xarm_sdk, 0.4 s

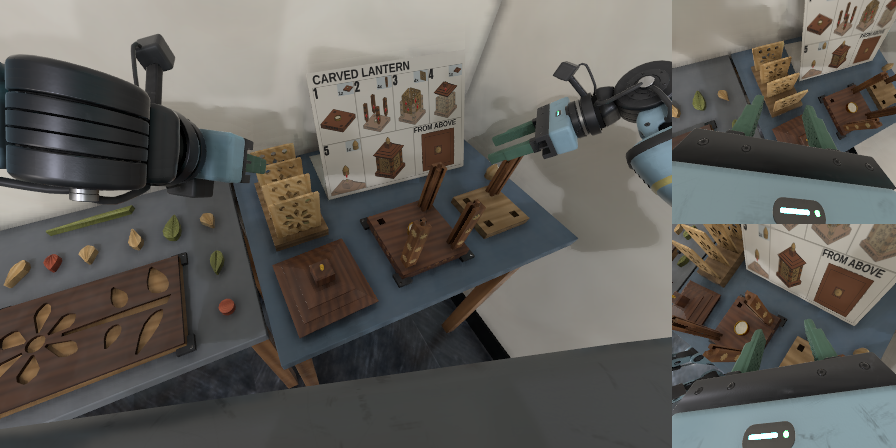R 596 -396 196, 39 60 -70, 84 -55 -1, 55. L 488 91 296, 68 -22 -70, -31 -95 -1, 55. Base. Head -7 52. Camera 166 -9 550, 61 -7 -79, -12 -99 0
right.set_servo_cartesian([596.2, -396.0, 196.0, -179.4, -45.4, 56.3])
right.set_gripper_position(428)
left.set_servo_cartesian([488.5, 91.3, 296.0, -179.3, -45.3, -18.6])
left.set_gripper_position(428)
base.move(0.0, 0.0, 0.0)
head.move(-7.0, 52.0)

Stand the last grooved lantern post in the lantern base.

right.set_servo_cartesian([594.0, -437.4, 197.6, -179.7, -45.4, 38.8])
left.set_servo_cartesian([488.5, 91.3, 295.9, -179.3, -45.3, -18.6])
